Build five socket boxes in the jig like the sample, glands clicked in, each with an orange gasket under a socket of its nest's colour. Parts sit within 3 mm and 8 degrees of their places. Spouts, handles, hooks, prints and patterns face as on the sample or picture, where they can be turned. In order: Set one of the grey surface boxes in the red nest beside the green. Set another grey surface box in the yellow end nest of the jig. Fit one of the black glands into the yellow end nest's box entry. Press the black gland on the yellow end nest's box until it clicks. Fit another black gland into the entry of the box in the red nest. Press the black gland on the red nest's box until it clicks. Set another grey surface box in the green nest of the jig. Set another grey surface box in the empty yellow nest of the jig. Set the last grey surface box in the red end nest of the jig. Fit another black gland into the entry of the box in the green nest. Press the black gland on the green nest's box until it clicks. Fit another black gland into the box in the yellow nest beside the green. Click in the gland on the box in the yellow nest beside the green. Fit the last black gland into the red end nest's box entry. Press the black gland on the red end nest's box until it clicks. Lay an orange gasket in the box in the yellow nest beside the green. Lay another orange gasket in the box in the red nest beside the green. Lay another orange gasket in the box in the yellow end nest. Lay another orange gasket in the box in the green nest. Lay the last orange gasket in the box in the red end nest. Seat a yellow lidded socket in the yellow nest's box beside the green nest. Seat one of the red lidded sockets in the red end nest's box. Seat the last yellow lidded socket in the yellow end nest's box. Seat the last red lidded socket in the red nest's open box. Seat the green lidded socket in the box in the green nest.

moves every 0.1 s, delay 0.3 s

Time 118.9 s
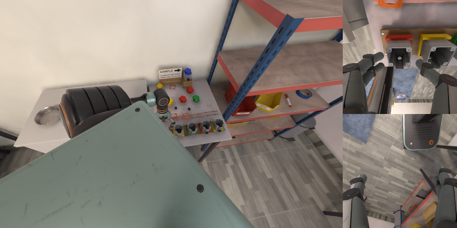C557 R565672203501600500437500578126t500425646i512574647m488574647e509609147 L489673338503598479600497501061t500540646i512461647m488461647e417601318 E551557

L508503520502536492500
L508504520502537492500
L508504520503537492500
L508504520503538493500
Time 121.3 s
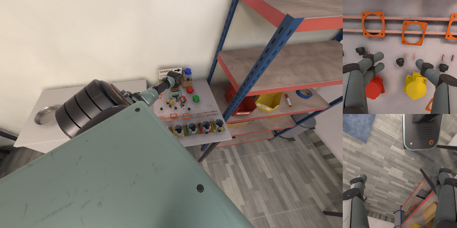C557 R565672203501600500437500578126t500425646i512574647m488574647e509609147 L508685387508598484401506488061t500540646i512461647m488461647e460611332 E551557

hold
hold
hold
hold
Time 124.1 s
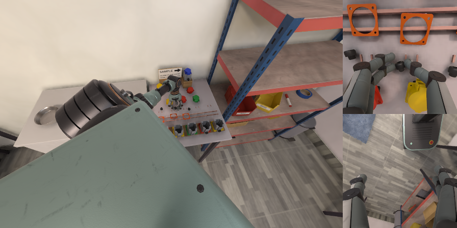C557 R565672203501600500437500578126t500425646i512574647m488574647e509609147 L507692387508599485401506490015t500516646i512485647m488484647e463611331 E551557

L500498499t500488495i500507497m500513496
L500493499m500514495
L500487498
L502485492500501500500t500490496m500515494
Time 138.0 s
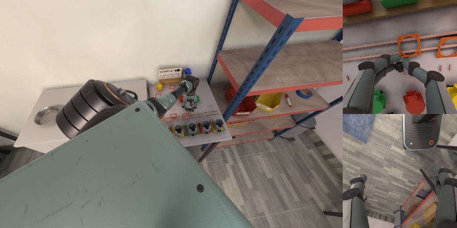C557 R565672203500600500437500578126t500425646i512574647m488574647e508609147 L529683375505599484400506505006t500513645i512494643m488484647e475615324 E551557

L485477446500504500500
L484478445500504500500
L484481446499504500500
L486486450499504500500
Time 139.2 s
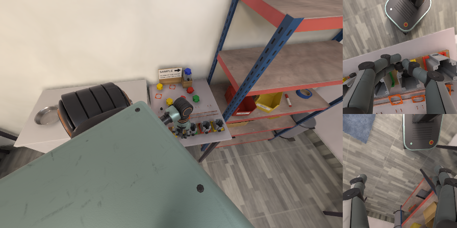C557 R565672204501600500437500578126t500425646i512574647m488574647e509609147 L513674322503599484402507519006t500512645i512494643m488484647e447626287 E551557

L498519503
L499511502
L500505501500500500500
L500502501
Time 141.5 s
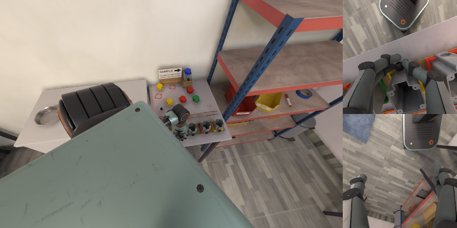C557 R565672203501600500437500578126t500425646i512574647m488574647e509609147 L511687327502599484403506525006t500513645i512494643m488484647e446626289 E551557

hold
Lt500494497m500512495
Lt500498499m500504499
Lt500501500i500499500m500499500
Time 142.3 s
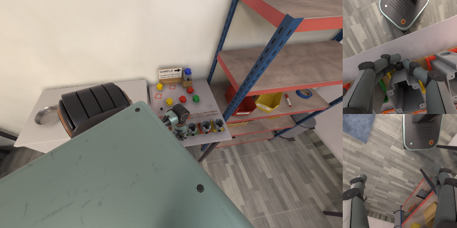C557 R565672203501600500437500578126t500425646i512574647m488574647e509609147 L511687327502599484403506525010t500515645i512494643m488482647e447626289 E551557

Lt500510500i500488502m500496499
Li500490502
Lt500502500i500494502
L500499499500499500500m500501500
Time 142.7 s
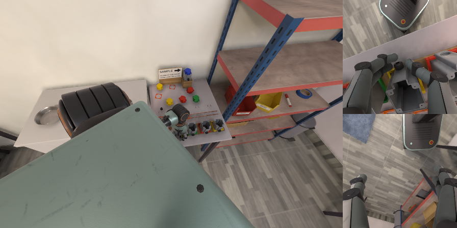C557 R565672203501600500437500578126t500425646i512574647m488574647e509609147 L511687327502599484403506525025t500523645i512484645m488477647e447626289 E551557

L500499497500495501500
L500499493500490502500i500499500
L499500488501484502500i500499500
L497500485501479503500
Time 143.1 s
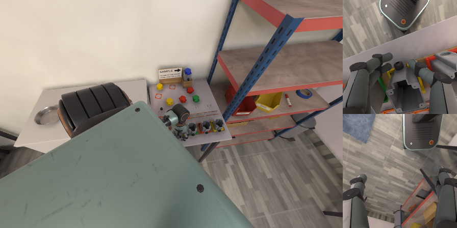C557 R565672203501600500437500578126t500425646i512574647m488574647e509609147 L511687326502599484403505522030t500525645i512478647m488477646e447626288 E551557

L494500487501479503500
L493500492501483502500
L493501497500490501500
L493501502500496501500
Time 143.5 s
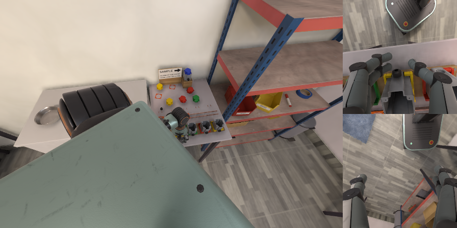C557 R565672204501600500437500578126t500425646i512574647m488574647e509609147 L510687321502599486400501494030t500525645i512477647m488477646e445626282 E551557

L494501507
L497500510
L498499512
L498500514
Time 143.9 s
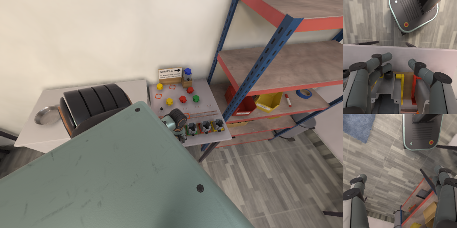C557 R565672204501600500437500578126t500425646i512574647m488574647e509609147 L507688322502599486401500484030t500525645i512477647m488477646e442625283 E551557

L498500515501499500500
L498500515
hold
hold
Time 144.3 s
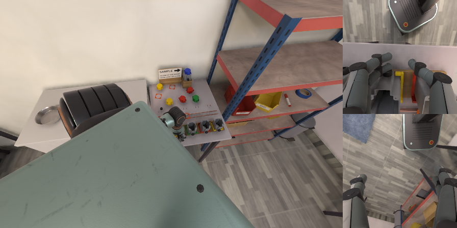C557 R565673204500600501437500578126t500425646i512574647m488574647e508609149 L507688325502599485401500486031t500525645i512477647m488477647e441625289 E551557

L500500507
L501500500
L502496494
L502489490
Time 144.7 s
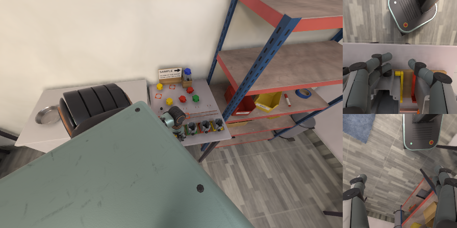C557 R565673204501600501437500578126t500425646i512574647m488574647e508609149 L507688324502599485401500486031t500525645i512477647m488476647e441625288 E551557

L501478490500500500500
L499471494500501500500
L496471503500502500500
L493476513499503500500
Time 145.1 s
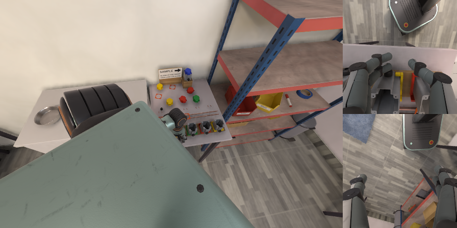C557 R565672203501600500437500578126t500425646i512574647m488574647e509609147 L508683319502599486401500485030t500525645i512477647m488477647e442625281 E551557

L489483524499505499500
L486489532499506499500
L483496540499507499500
L481501547500509499500
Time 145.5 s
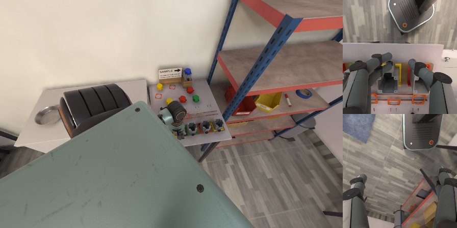C557 R565672204501600500437500578126t500425646i512574647m488574647e509609148 L505672325502599486401501490030t500525645i512477647m488477647e435622294 E551557

L479506550500510499500
L478509555499511499500
L477512556499511498500
L477513557500511498500
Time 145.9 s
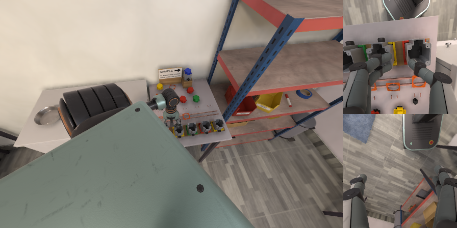C557 R565672203501600500437500578126t500425646i512574647m488574647e509609147 L497673344502599485400502503030t500525645i512477647m488477647e427610314 E551557

L478514555500511499500
L479515551500510499500
L483513541500509499500
L487511531501507499500
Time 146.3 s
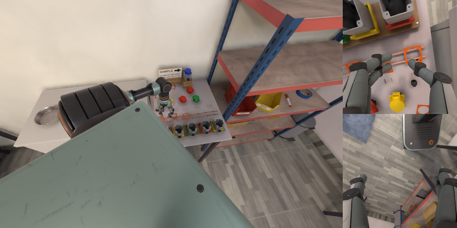C557 R565672203501600500437500578126t500425646i512574647m488574647e509609147 L486679369501598483402505519030t500525645i512477647m488477647e429604326 E551557

L492509520501504500500
L495506511501502500500
L497504504501502500500
L499502500
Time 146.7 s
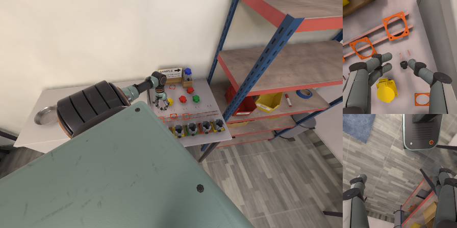C557 R565672203501600500437500578126t500425646i512574647m488574647e509609147 L480684384501598482404506529030t500525645i512477647m488477647e437605331 E551557

L500500499
hold
hold
L500506499
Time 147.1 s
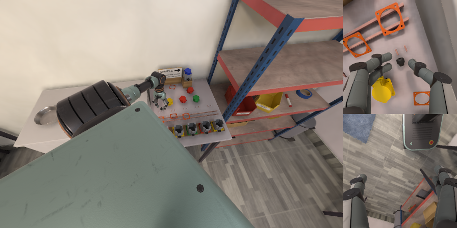C557 R565672203501600500437500578126t500425646i512574647m488574647e509609147 L480685386501598483405506531030t500525645i512477647m488477647e439605331 E551557

L500512499
L501514499
L501511500
L500508499
L500503499
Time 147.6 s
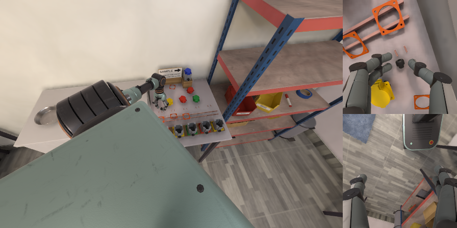C557 R565672203501600500437500578126t500425646i512574647m488574647e509609147 L480690386501598483405506530030t500525645i512477647m488477647e441607330 E551557

hold
hold
L500499499
hold
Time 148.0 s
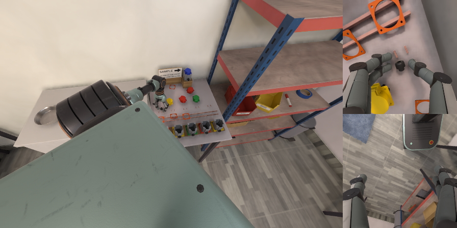C557 R565672203501600500437500578126t500425646i512574647m488574647e509609147 L480692386501598483405506531030t500525645i512477647m488477647e443608330 E551557

Lt500493500i500508500m500508500
Lt500489500i500511500m500511500
Lt500494500i500504500m500504500
Lt500496499i500503499m500503499
Lt500493497i500506497m500507497
Lt500488495i500510496m500511496
L500496499t500490496i500508497
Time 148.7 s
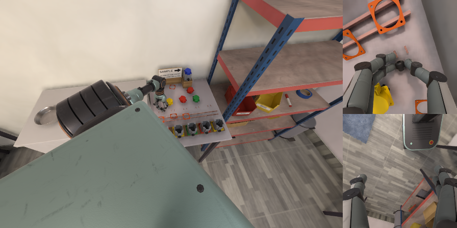C557 R565672203501600500437500578126t500425646i512574647m488574647e509609147 L480692386501598483405506531016t500517645i512485647m488484647e443608330 E551557

L500490499i500505499
L500486495m500512496
L501485488
L503483475500499500500t500492497i500501500
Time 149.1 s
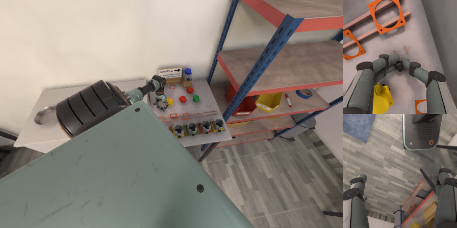C557 R565672203501600500437500578126t500425646i512574647m488574647e509609147 L480691386501598483405506531008t500513644i512493643m488484646e442607330 E551557

L506479460500498500500
L507477448500498500500
L508476443499497500500
L509476442499497499500
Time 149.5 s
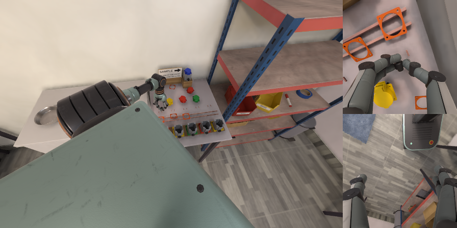C557 R565672203501600500437500578126t500425646i512574647m488574647e509609147 L481685378501599483405506530007t500513644i512495643m488484646e431604327 E551557

L509477442499497499500
L509479444
L509483447499498500500
L508488452499497500500
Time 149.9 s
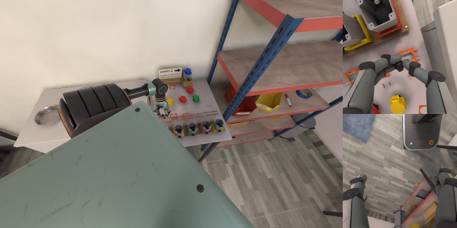C557 R565672203501600500437500578126t500425646i512574647m488574647e509609147 L485675354502599484404506526007t500513644i512495643m488484646e417595324 E551557

L507494456
L506501461500498500500m500513495
L505508469
L503515477499499500500
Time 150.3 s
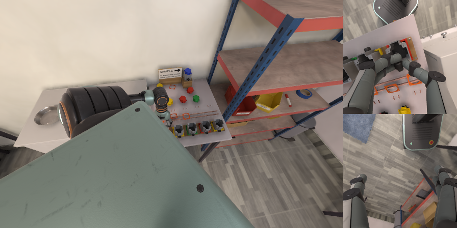C557 R565672203501600500437500578126t500425646i512574647m488574647e509609147 L488668332502599483403506523007t500513644i512495643m488484646e412597316 E551557

L502522485
L501527492500500500500
L501530498
L500526502
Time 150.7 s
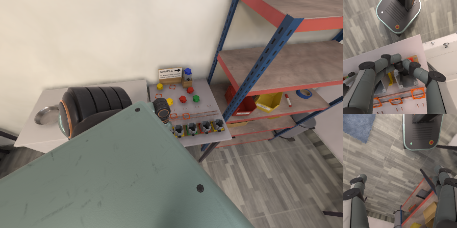C557 R565672204501600500437500578126t500425646i512574647m488574647e509609147 L490673320503598483402507521007t500513644i512495643m488484646e416608299 E551557

L500517503
L500510503
L500505501
L499502500
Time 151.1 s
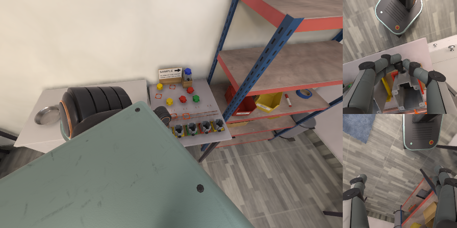C557 R565672204501600500437500578126t500425646i512574647m488574647e509609147 L490685319503598483402506521007t500513644i512495643m488484646e420614292 E551557

hold
hold
hold
L500499503501500500500
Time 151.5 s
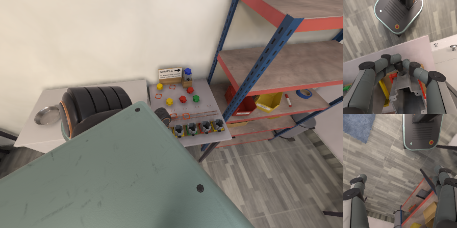C557 R565672203501600500437500578126t500425646i512574647m488574647e509609147 L490687320503598483402506521007t500513644i512495643m488484646e421614291 E551557

L499499506502501501500
L498500507
L498500507501501500500
L499499506
L500499504t500493498i500501500m500514495
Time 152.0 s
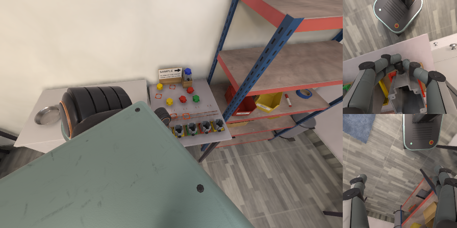C557 R565672203501600500437500578126t500425646i512574647m488574647e509609147 L489687322502599484403505522007t500513644i512495643m488484646e421614292 E551557

hold
L500500504
Lm500516495
hold
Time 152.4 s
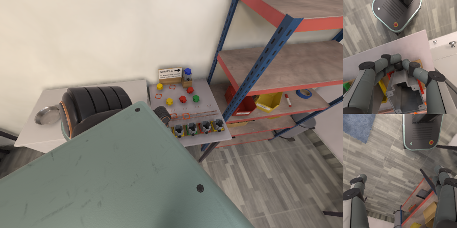C557 R565672204501600500437500578126t500425646i512574647m488574647e509609148 L489687323502599485403506522006t500513644i512495643m488484647e420613294 E551557

L500500503
L501500499
L501500495
L501499493
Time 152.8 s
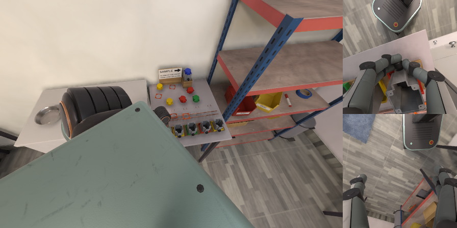C557 R565672204501600500437500578126t500425646i512574647m488574647e509609148 L489687323502599485403506522006t500513644i512496643m488484647e420613294 E551557

L502499492
L502499493
L500500495
hold
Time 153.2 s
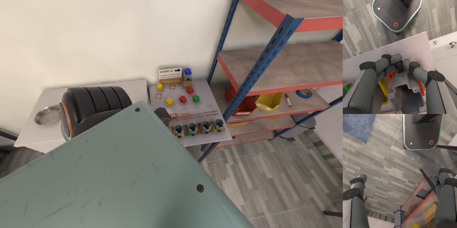C557 R565672203501600500437500578126t500425646i512574647m488574647e509609147 L489687321502599485403506522006t500514645i512496643m488485647e421614290 E551557

hold
hold
L500499504
L500499508500501500500
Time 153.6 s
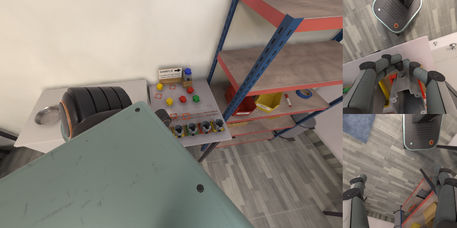C557 R565672204501600500437500578126t500425646i512574647m488574647e509609147 L490687319502599485403505522006t500514645i512496643m488485647e421614289 E551557

L500499509
L499499508
L499499506
L500500503
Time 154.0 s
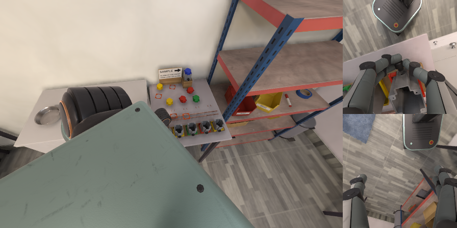C557 R565672204501600500437500578126t500425646i512574647m488574647e509609147 L489687321502599485403505523006t500514645i512496643m488485647e421614292 E551557

L500499502
L500499501
hold
hold
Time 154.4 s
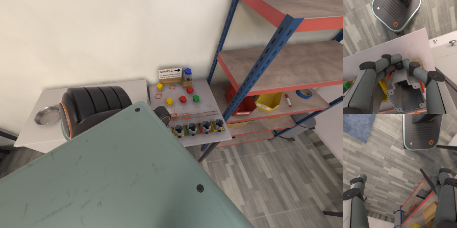C557 R565672203501600500437500578126t500425646i512574647m488574647e509609147 L489687323502599485403505523006t500514645i512496643m488485647e421613294 E551557

Lt500496499m500508497
Lt500501500m500501500
Lt500501500i500498500m500498500
Lt500503500i500497500m500497500
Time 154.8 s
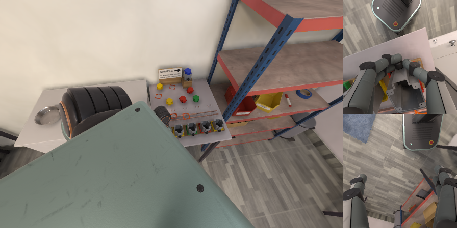C557 R565672204501600500437500578126t500425646i512574647m488574647e509609147 L489687324502599485403505523006t500514645i512496643m488484647e420613294 E551557

Lt500504500i500495501m500497500
Lt500509500i500488501m500493499
Lt500510500i500487502m500495499
Lt500509500i500488502
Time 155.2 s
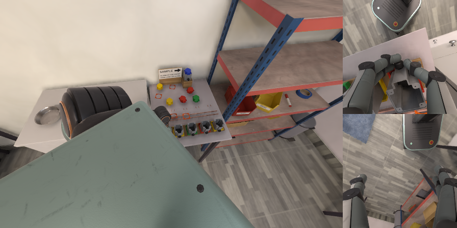C557 R565672204501600500437500578126t500425646i512574647m488574647e509609147 L489687324502599485403505523012t500517645i512493643m488481647e420613294 E551557

Lt500507500i500492502m500499500
hold
L500500497500498500500t500502501
L501500494500493501500
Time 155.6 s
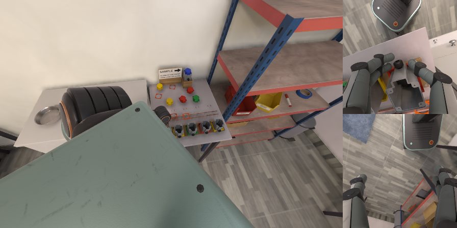C557 R565672203501600500437500578126t500425646i512574647m488574647e509609147 L489687324502599485403505523031t500527645i512480646m488477647e420613294 E551557

L501500489500487502500t500499501
L499500484500481503500t500497500
L496500484500480503500t500496500
L494500489500481503500
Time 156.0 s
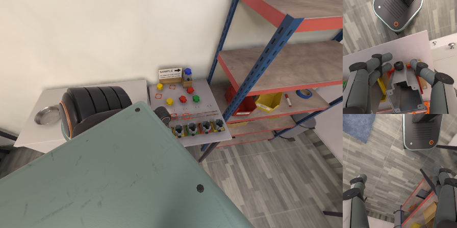C557 R565672203501600500437500578126t500425646i512574647m488574647e509609147 L489687321502599485401504513034t500528646i512478646m488476647e421614291 E551557

L493500494500486502500
L491501499500493501500
L493501504500498500500
L496500509
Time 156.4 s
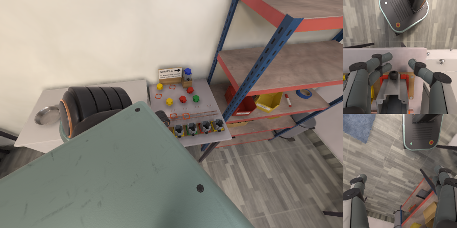C557 R565672204501600500437500578126t500425646i512574647m488574647e509609148 L487687317502599486401500486030t500525646i512478646m488476647e418613287 E551557

L498500511
L498500512
L498500513m500501500
L498500514
